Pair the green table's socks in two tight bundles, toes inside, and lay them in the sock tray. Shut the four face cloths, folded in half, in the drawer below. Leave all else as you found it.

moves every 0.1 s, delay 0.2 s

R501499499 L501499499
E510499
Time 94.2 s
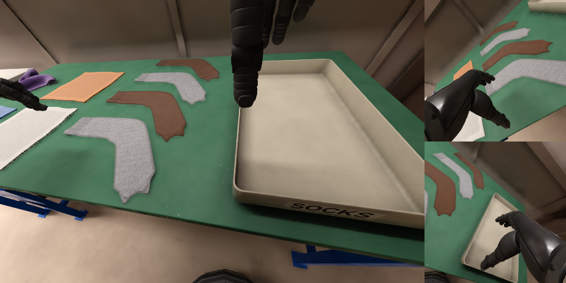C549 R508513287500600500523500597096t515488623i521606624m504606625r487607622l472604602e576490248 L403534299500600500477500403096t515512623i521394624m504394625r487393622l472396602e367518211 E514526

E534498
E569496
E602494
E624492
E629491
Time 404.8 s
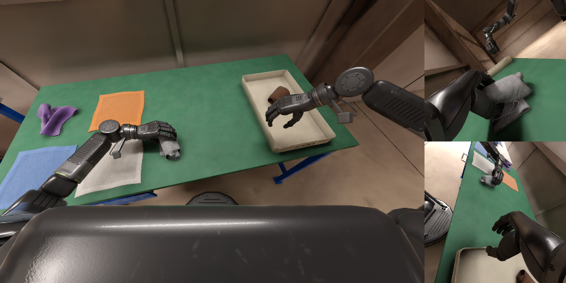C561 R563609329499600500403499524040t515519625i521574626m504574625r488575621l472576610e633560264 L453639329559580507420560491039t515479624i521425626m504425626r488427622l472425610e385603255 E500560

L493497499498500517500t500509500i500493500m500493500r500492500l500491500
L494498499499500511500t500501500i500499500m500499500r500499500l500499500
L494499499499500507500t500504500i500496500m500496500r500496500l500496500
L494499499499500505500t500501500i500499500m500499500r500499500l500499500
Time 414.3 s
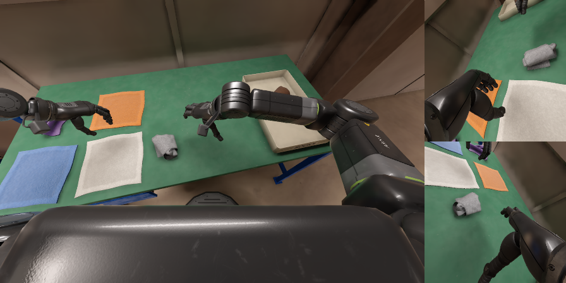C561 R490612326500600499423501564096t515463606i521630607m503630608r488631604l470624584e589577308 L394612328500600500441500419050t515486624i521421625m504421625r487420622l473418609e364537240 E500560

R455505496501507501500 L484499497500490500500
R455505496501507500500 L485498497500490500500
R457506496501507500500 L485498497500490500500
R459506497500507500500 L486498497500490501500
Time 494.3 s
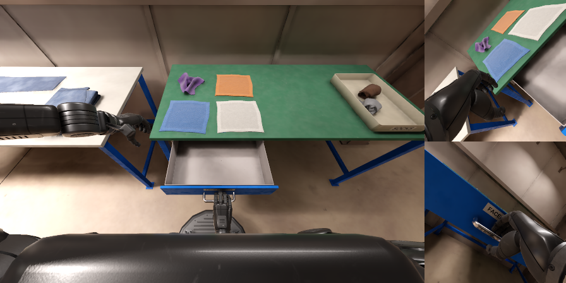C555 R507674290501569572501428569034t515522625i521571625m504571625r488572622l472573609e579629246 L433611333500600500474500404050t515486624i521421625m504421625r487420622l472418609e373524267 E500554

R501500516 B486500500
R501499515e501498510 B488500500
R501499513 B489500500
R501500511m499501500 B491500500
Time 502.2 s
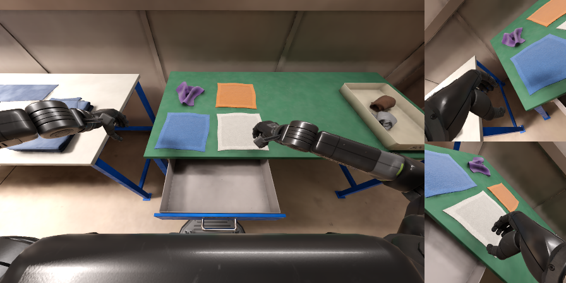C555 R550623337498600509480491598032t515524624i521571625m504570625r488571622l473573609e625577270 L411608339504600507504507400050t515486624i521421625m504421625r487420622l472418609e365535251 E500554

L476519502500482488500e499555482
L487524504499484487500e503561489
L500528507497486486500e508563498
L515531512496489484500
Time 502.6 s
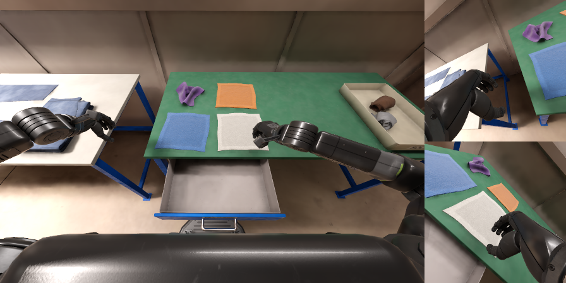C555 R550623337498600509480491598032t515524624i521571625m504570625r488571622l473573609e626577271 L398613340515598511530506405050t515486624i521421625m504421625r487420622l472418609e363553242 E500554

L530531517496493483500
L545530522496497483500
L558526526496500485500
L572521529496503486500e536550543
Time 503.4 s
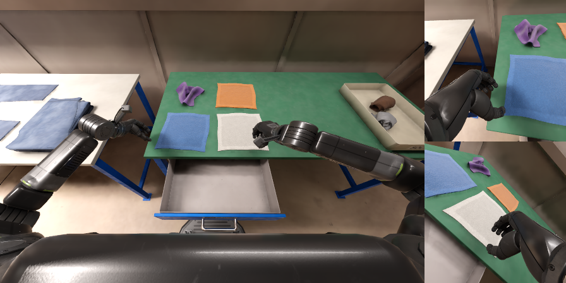C555 R550623337498600509480491598032t515524624i521571625m504570625r488571622l473573609e625578271 L429633354551586503539480410050t515486624i521421625m504421625r487420622l472418609e380597259 E500554

L594484520501515499500e550505555
L590483517502516503500e550499553
L579484514504515508500e548492548
L568487511506514512500e546488542
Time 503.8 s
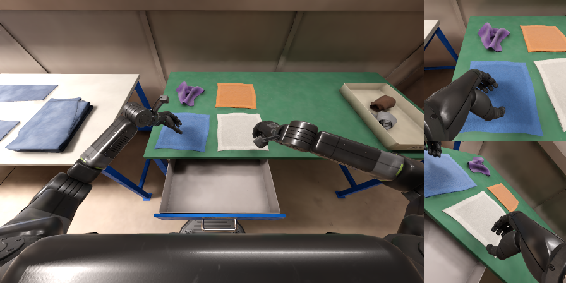C555 R549623337498600509480491598032t515524624i521571625m504570625r488571622l473573609e625577270 L466630363556582492521477405050t515486624i521421625m504421625r487420622l472418609e399603280 E500554

L557488510508514515500e544484537
L548489510509513517500e540482531
L539489509509511517500e536482527
L532489508509509515500e531483522
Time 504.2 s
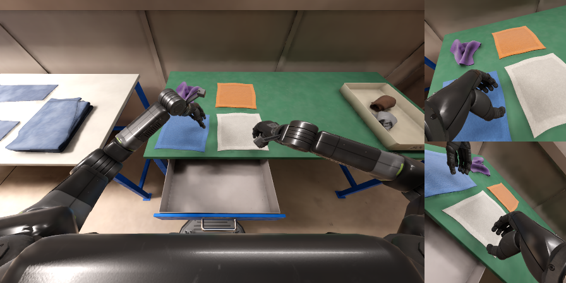C555 R549623337498600509480491598032t515524624i521571625m504570625r488571622l473573609e625577270 L492626368542590488504485401050t515486624i521421625m504421625r487420622l472418609e416599297 E500554

L525489506508507513500
L519490505507506510500
L512492503505504508500
L506495501503502504500
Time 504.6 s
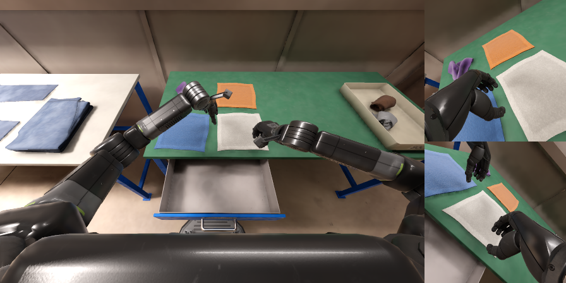C555 R549623337498600509480491598032t515524624i521571625m504570625r488571622l473573609e625577270 L505622371521598494493496400050t515486624i521421625m504421625r487420622l472418609e429592305 E500554

L502497500
hold
hold
hold
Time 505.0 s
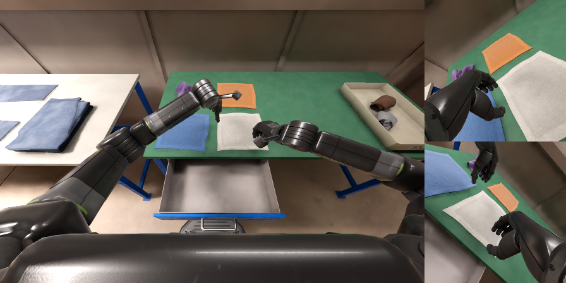C555 R549623337498600509480491598032t515524624i521571625m504570625r488571622l473573609e625577270 L508621373514599498490500401050t515486624i521421625m504421625r487420622l472418609e433590308 E500554

hold
hold
hold
L499498498
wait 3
R504499508t500498500i500501500m500502500r500502500l500502500 Lt500497500i500503500m500503500r500503500l500502500
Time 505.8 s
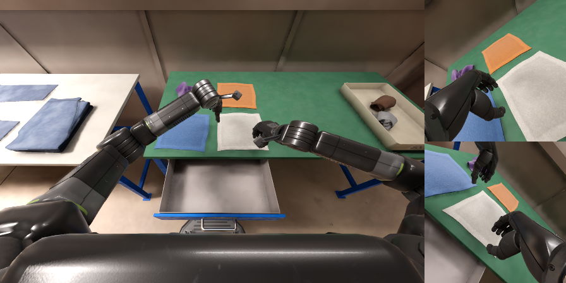C555 R549623337498600509480491598032t515524624i521571625m504570625r488571622l473573609e625577270 L508620372514599498490500401050t515486624i521421625m504421625r487420622l472418609e433590307 E500554

R509499518499501501500 L500500499t500495500i500505500m500505500r500505500l500504500
R515501529498502502500 L501502499i500505500m500505500r500505500l500505500
R518502536497502503500 L502504499t500495500i500505500m500504500r500505499l500505500
R520504538497502503500 L502507499i500502500m500501500
R519506537498503503500 L502509499t500490498i500505499m500503499r500502500
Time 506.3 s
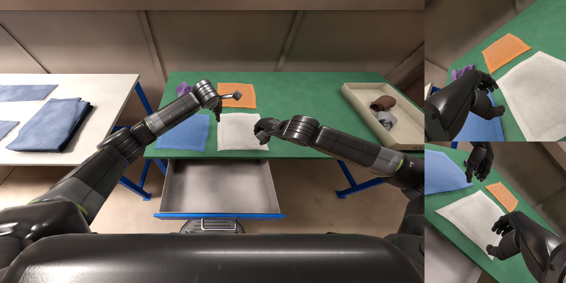C555 R552624343497600507481492598035t515522624i521572625m504572625r488573622l473574609e625577271 L509621372514599498490500401042t515482625i521425625m504425625r487424622l472422609e433590308 E500554

R517508533498503503500 L502511498t500499500i500501500m500501500
R514509530498503504500 L502512498501500501500
R512511527498502504500 L502514499
R510513524498502503500 L502516499i500499500
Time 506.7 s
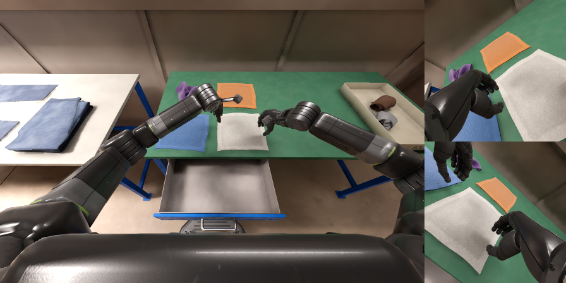C555 R560626356493600503484496599035t515522624i521572625m504572625r488573622l473575609e623577274 L510625372514599498490500401031t515475624i521429625m504428625r487427622l472425609e434592307 E500554

R508514521498503503500 L502518499
R505515518498503503500e490504512 L503519498
R503520515498502502500 L503523499
R501524512 L503525499
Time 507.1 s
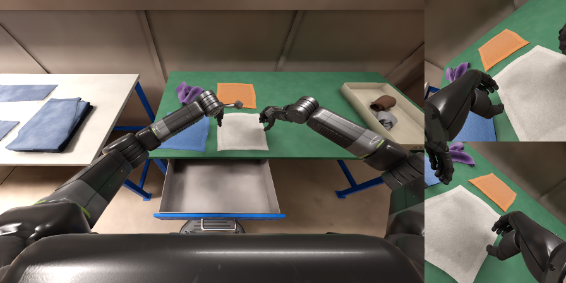C555 R564631366488599500488498599035t515522624i521572625m504572625r488573622l473575609e619579278 L511631372513599499490500401035t515478624i521428625m504428625r487427622l472425609e435594305 E500554

R500524508 L502524499
R499520504 L502519499e503504497
R499511501 L500512498
hold
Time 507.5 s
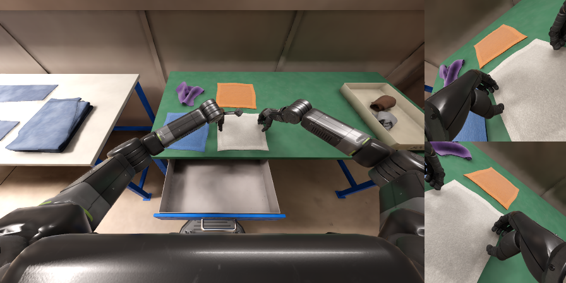C555 R565640371486599498489500599035t515522624i521572625m504572625r488573622l473575609e616582281 L512640372513599499490500401036t515478625i521428625m504428625r487427622l472425609e437598303 E500554

hold
hold
hold
hold
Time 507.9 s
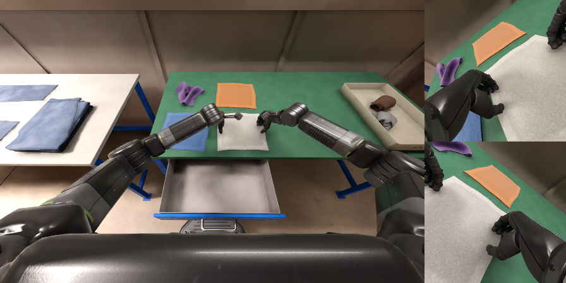C555 R565643372486599499489500599035t515522624i521572625m504572625r488573622l473575609e615583282 L512644372513599499490500401036t515478625i521428625m504428625r487427622l472425609e437598303 E500554

R498498499
R498498498
hold
hold
R499498499
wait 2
R499500499 L500500499
R499501499 L500501499
R498502499 L500502499
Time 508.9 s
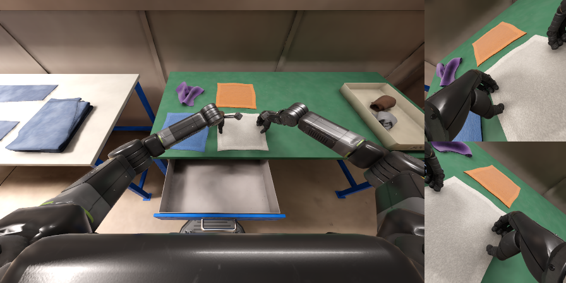C555 R565643372486599498489500599035t515522624i521572625m504572625r488573622l473575609e615583281 L512644372513599499490500401036t515478625i521428625m504428625r487427622l472425609e437598303 E500554

R498502499 L500502499
R498502499 L500502499
R499502499
R499502499 Lm500499500
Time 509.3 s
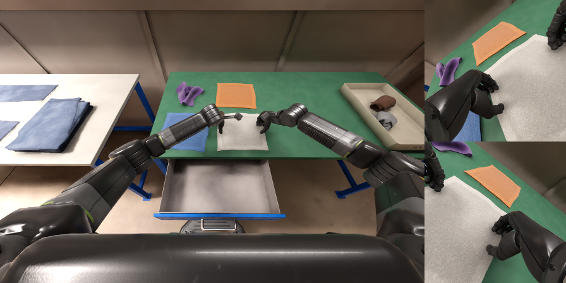C555 R564644372486599499489500599035t515522624i521572625m504572625r488573622l473575609e615584282 L513644372513599499490500401035t515478625i521428625m504428625r487427622l472425609e438598303 E500554

hold
L499502499
R499502498t500499500m500502501 Lm500499501
hold
Rr499500499
hold
Rt499500500 Lm500498501
hold
Rt500503500i500499500m500500501r500495501l500495500 Lt500497500i500501500m500499501r500504500l500505500
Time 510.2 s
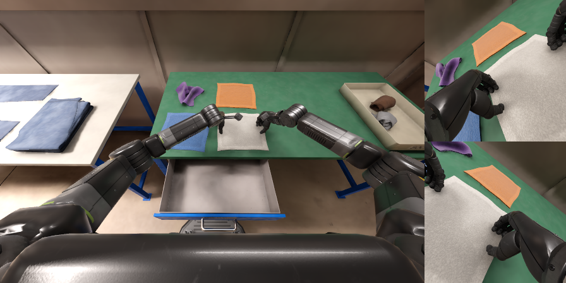C555 R564644372486599499489499599035t515521624i521572625m504572625r487573621l473575609e615584282 L513644372513599499490501401036t515479625i521428625m504428625r487427622l472425609e438599303 E500554

Rt501508499i500497500m500499500r501494501l500494500 Lt500493499i500503500m500501500r500506500l500506500
Rt501512498i499494499m500497500 Lt501489498i500505499m500502500
R499503499r500497500l500497500 Lt500490498i500505499m500503500r500503500l500503500
Rt500509498i500495499m500496500r500497500l500498500 Lt501490498i500506499m500504500r500502500l500502500
R499502498t500504499r500497500l500497500 Lr500502500l500502500
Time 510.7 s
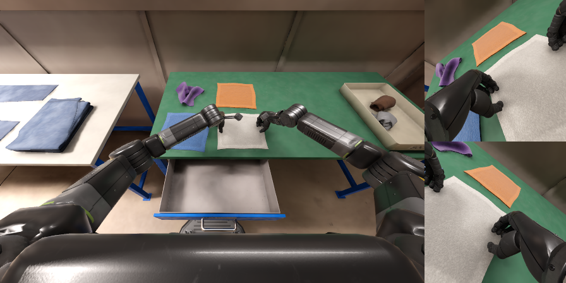C555 R564644372486599499489499599023t516530623i521567625m504570625r488567622l473569609e614584282 L513645372513599499490501401025t516471623i521431625m504430625r487433622l472431609e438599303 E500554

Rt500505499i500496500m500497500r500497500 L499502498t500492498i500506499m500504500r500503500l500503500
Rt500503500m500498500r500497500l500497500 Lt500495499r500503500l500503500
Rt500500501i500499500 Lt500499500i500502500r500503500l500503500
Rt499497501m500499501r500497500l500497500 Lt500503502i500499501r500503500l500503500
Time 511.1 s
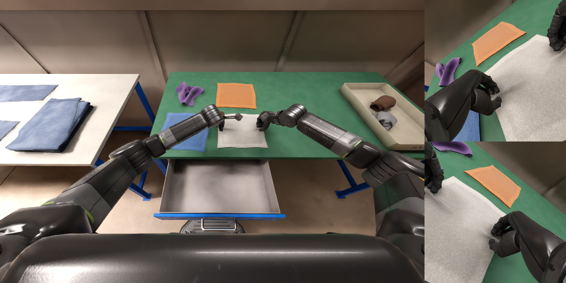C555 R564645372486599499489499599012t516537622i521563624m504566624r488564622l473566609e614584282 L513645372513599499490501401010t516461621i521438624m504434624r487436622l472434609e438599303 E500554

R500503498m500499501 Lt499504502
Rt499497501i500501501l500498500 L499502498t499504501r500502500l500502500
Rt500502499i500499500m500499500r500499500 Lt500499500i500502500m500502501r500502500
Rt501507498i500496499m500498500 Lt500499500l500501500
Rt501513496i500492498m500496500r500499500l500499500 Lt500494498i500504499m500503500
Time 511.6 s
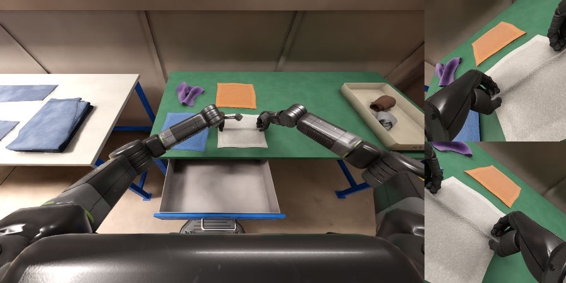C555 R564645372486599499489499599013t515535623i521563624m504564624r488561622l473562609e614584282 L513645372513599499490501401012t516463623i521438625m504435624r488440622l472438609e438599303 E500554

Rt501514495i500492498m500496499 L499503499t501490496i500506498m500504499r500501500l500502500
Rt502518492i499490496m500494498r500498500l500499500 Lt501486494i499508497m500505499
Ri499490497l500498500 Lt501487495r500501500
Rt502521490i499487495m500492498 Lt503479491i499511496m500505499
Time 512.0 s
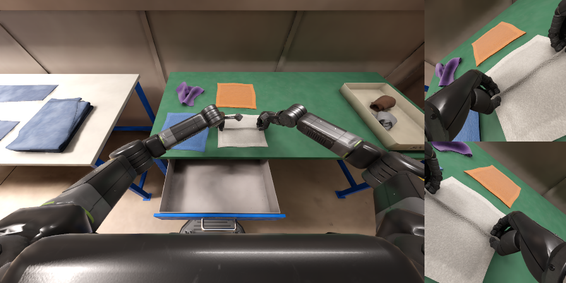C555 R564645372486599499489499599004t516541621i521559624m504562624r488560622l473561609e614584282 L513645372513599500490501401004t516459621i521442624m504439623r488441622l472439609e438599303 E500554

Rt502522489i500486495r500499500 Lt503478489i500513495m500506498r500501500
Rt502523489i500485495m500491498r500498500l500499500 L498502498499500500500t503477488i500514495m500507498r500501500l501501500
Ri500484494 Lt503477488i499515494r500502500l501502500
Rt502524488m501491497r500498500l500498500 Lm500506498
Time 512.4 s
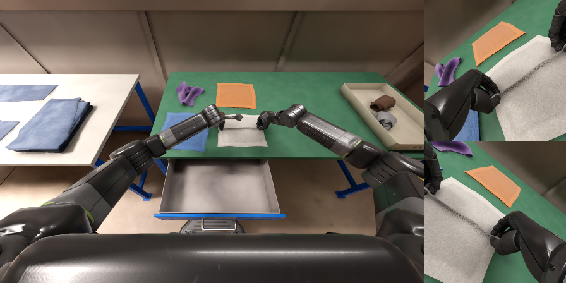C555 R564645372486599499489499599002t517543621i520559624m504561624r488558622l473559609e614584282 L513645372513599499490501401000t516457621i521442624m504441623r488442622l472440609e438599303 E500554

R500503497i498483493m501490496r500498500 Lt503477488i499516494m500506498l500502500
Rl500498500 L498502499t503476488r500501500
Rt502524487i499482493m500491497 Lm501507498
R500502498 Li500517494r500502500l500501500
